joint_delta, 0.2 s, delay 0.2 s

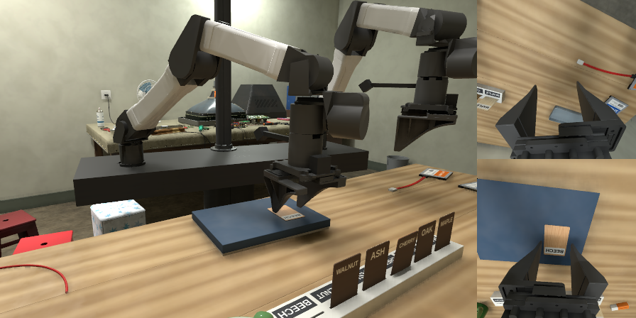R joints 32 56 53 71 89 28, 430 -44 39, -1 0 -100, -7 100 1, 55. L joints 3 29 78 75 90 38, 418 255 136, -2 -1 -100, -58 81 1, 75. Camera 907 -347 254, -90 38 -22, 39 92 0

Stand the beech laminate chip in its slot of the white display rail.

R490580344576500490500
